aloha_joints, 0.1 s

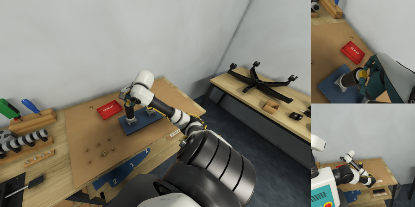R joints 14 45 132 38 -94 28, 449 -333 194, 0 0 -100, 100 0 0, 6, tips 17 32 107, 18 63 108, 7 43 66, -10 40 59, -21 39 53. Torso joints 287. Base. Head -51 42. Camera 82 -71 648, 40 -57 -71, -78 -62 6
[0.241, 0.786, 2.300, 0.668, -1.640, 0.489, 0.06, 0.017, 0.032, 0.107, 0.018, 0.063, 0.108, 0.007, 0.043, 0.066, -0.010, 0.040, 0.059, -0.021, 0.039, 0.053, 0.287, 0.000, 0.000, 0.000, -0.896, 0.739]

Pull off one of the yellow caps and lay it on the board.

[0.256, 0.786, 2.305, 0.678, -1.657, 0.492, 0.00, 0.020, 0.056, 0.091, 0.023, 0.038, 0.091, 0.007, 0.043, 0.065, -0.010, 0.040, 0.058, -0.021, 0.040, 0.052, 0.287, 0.000, 0.000, 0.000, -0.896, 0.739]
